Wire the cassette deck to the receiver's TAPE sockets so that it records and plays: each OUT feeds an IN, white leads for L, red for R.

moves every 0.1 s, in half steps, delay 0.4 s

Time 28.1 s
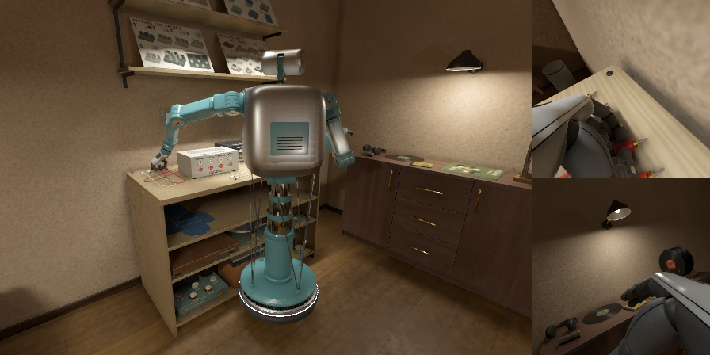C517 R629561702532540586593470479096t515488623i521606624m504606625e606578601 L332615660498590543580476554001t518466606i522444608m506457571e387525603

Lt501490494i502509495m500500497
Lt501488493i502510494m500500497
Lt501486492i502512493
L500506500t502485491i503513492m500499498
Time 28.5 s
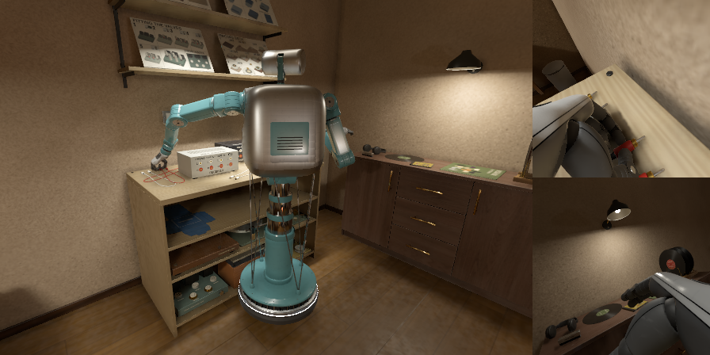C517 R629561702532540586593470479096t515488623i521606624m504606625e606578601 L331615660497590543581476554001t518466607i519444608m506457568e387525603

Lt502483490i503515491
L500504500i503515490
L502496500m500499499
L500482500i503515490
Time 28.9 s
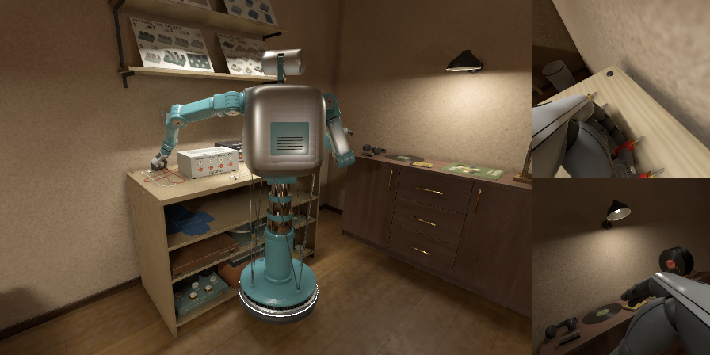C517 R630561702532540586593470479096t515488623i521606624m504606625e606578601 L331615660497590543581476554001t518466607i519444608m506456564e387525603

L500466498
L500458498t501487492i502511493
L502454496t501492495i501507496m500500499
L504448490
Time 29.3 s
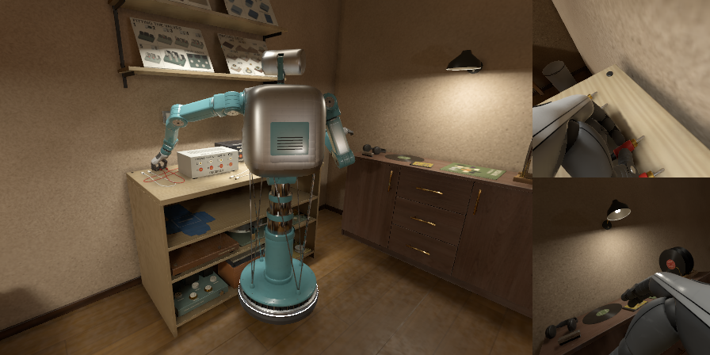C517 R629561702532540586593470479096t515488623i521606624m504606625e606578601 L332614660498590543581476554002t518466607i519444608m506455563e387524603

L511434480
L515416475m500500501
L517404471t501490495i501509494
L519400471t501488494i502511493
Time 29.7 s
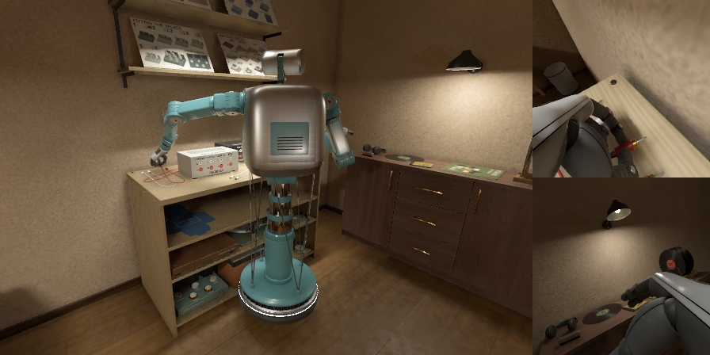C517 R629561702532540586593470479096t515488623i521606624m504606625e606578601 L332605659498590543581476554002t518466607i520444608m506455562e385519596

L523402469500500498500t502487493i503513492
L528404467t502485491i503514491
L540414460502498494500t502483490i503515490e509488434
L554428452504498490500e513494431
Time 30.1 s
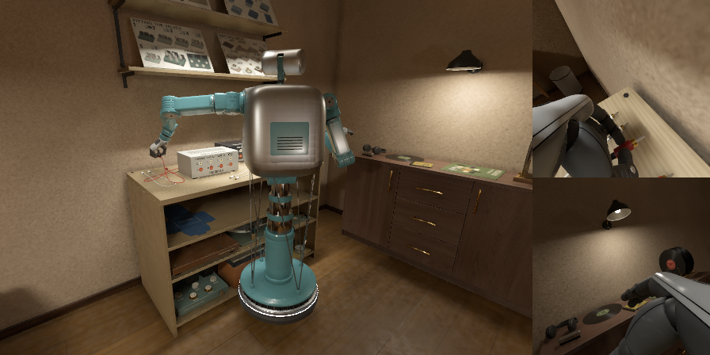C517 R629561702532540586593470479096t515488623i521606624m504606625e606578601 L335589655497590543580476554002t518466607i518443608m506455562e383513586

L570450449505496484500e519498427
L581470446505496482500e521500433
L587482444507494480500
L589488444507494478500
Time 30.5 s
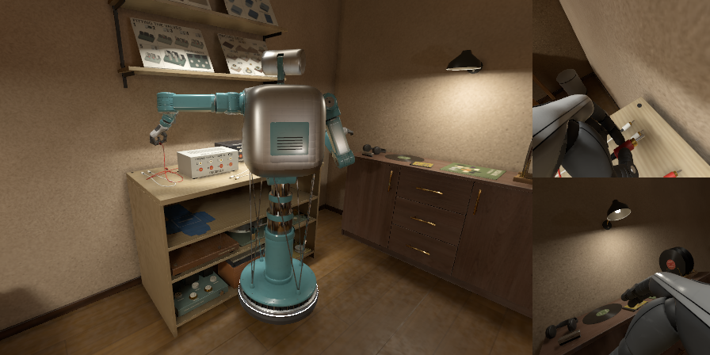C517 R629561702532540586593470479096t515488623i521606624m504606625e606579601 L343568646499589545579474555002t518466607i519444608m506455563e386509567

L587492446507496480500
L582490452507496480500
L568492461505496484500
L547496472503496488500e521508469
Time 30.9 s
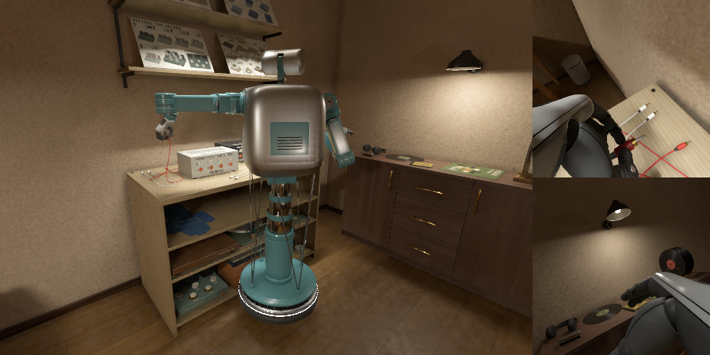C517 R629561702532540586593470479096t515488623i521606624m504606625e606578601 L358561636506587549574464556002t518466607i519444608m506455563e390509556

L527500483502498492500
Lt502484491
Lt501488494i501512493m500500499
Lt501492496i501508495
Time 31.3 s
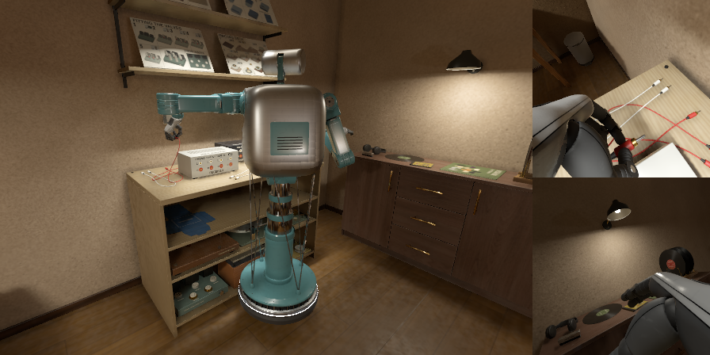C517 R629561702532540586593470479096t515488623i521606624m504606625e606578601 L375559626514583553567452556002t518466607i519444608m506455563e397509543

hold
hold
hold
hold
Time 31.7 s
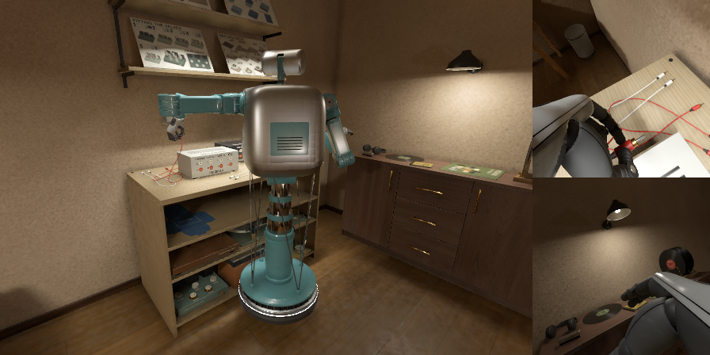C517 R629561702532540586593470479096t515488623i521606624m504606625e606579601 L378559624517582554565450556001t518466607i521444609m506455563e399510540

hold
B499499500
B496494500
B492484500
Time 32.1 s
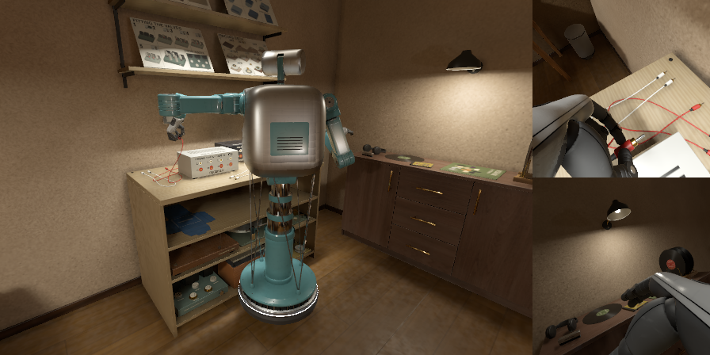C517 R629561702532540586593470479096t515488623i521606624m504606625e606579601 L378559624517582554565449556002t518466607i520444608m506455562e398510541

B486473500
B480463500
L504496498 B476455500
B473450500
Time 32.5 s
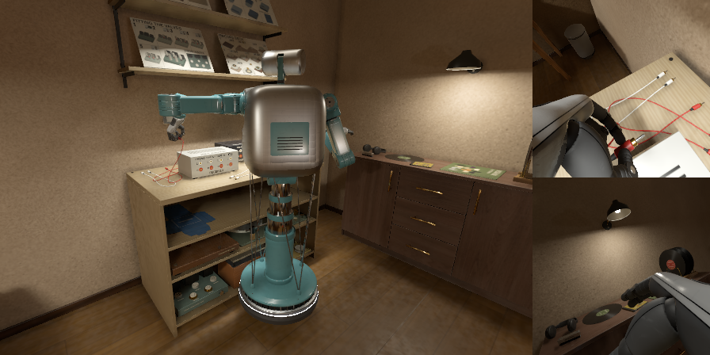C517 R630561702532540586593470479096t515488623i521606624m504606625e607579600 L379559624517582554565449557002t518466607i520444608m506455562e400510540

B471447500
B471445499
B471446499
B473449500
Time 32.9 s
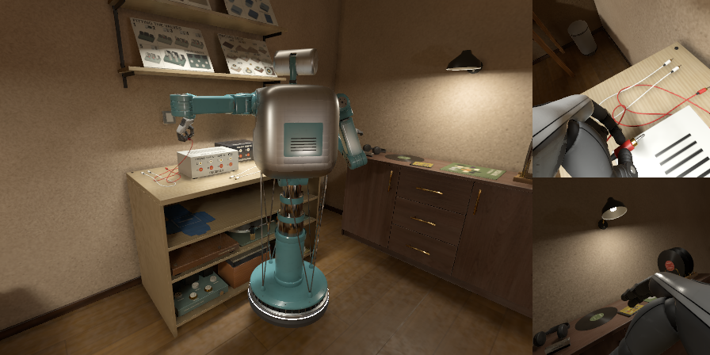C517 R650561695532540586593470479096t515488623i521606624m504606625e630579593 L399559617517582554565449556002t518466607i520444608m506455562e423510533

B476455500
B479462500
B484470500
B490480500
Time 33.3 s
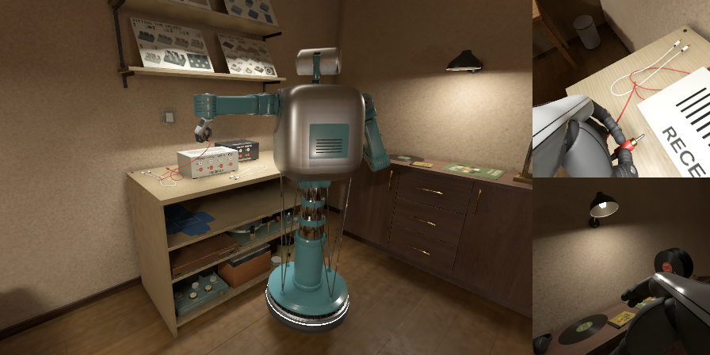C517 R674561687532540586593470479096t515488623i521606624m504606625e650579586 L423559610517582554565450556002t518466607i520444608m506455562e443510526

B495491500
hold
hold
hold
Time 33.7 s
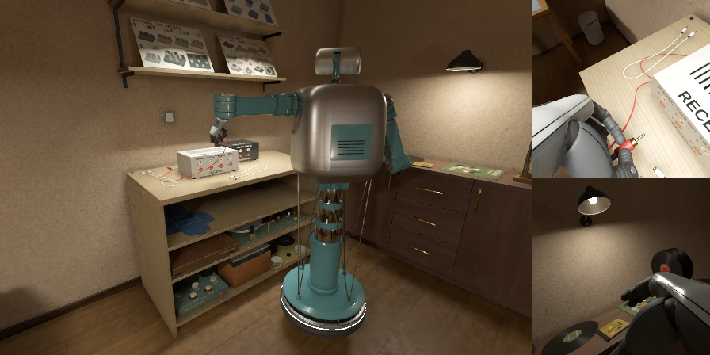C517 R693561681532540586593470479096t515488623i521606624m504606625e670579580 L442558603517582554565450556002t518466607i520444608m506455562e462510520

hold
hold
hold
hold
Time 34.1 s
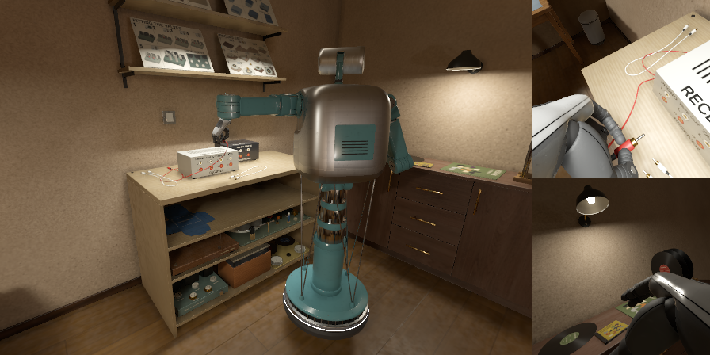C517 R695561680532540586593470479096t515488623i521606624m504606625e672579579 L444559602517582554565449556002t518466607i520444608m506455562e464510519

hold
L500502500
L500514502498500500500
L502532504496502500500
L500554504496502498500t503492496m500500501
L498574504498502498500
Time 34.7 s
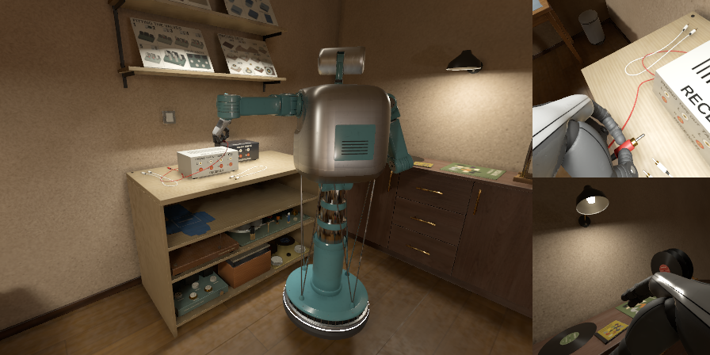C517 R695561680532540586593470479096t515488623i521606624m504606625e672579579 L444559602517582554565449556002t518466607i520444608m506455562e464510519

L498584504498502498500t503491495e489506516
L496584504496502496500t502489494i501510494e485506521
L496584504496502496500t502488493i501511493e483508527
L496584502496502498500t502486492i502512492
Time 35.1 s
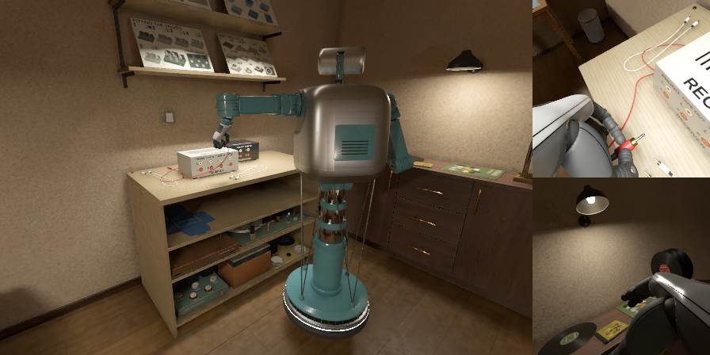C517 R695561680532540586593470479096t515488623i521606624m504606625e672579579 L444567603518583552565450557002t519466607i520444608m506455562e463509521

L496584504496502498500t502484491i503513492
L496580504496502498500t501483490i503515491
L498564502
L498544500498502500500
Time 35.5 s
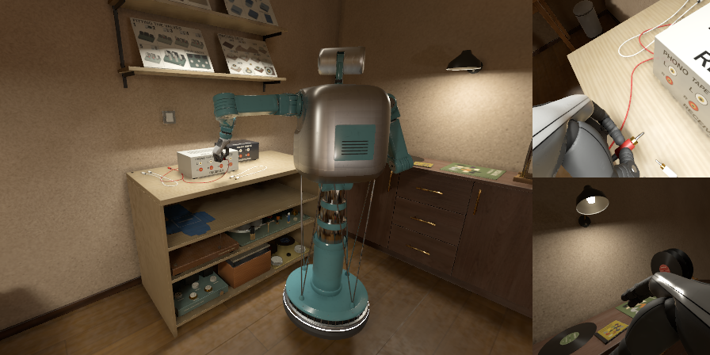C517 R695561680532540586593470479096t515488623i521606624m504606625e672579579 L443586604522584550565450557002t520466607i519444608m506455563e460510525

L500522500i503515490
Lt501486492i502511493m500500499
L500500500t500491495i501508496
Lt500492495i501507496
